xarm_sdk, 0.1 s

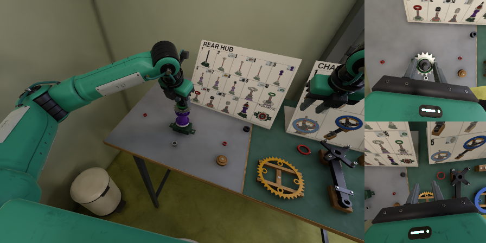R 584 -303 218, 33 -4 -94, -10 -100 1, 33. L 599 112 160, 32 -15 -93, -43 -90 0, 43. Base. Camera 134 16 558, 67 14 -73, 20 -98 0
right.set_servo_cartesian([584.3, -302.6, 217.6, 179.5, -19.3, -5.4])
right.set_gripper_position(255)
left.set_servo_cartesian([599.1, 112.1, 160.4, -180.0, -20.8, -25.7])
left.set_gripper_position(329)
base.move(0.0, 0.0, 0.0)

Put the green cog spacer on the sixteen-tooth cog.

right.set_servo_cartesian([584.2, -302.8, 217.6, 179.6, -19.3, -5.4])
left.set_servo_cartesian([599.2, 111.6, 148.7, -180.0, -20.8, -25.7])
left.set_gripper_position(255)
base.move(0.0, 0.1, 0.0)
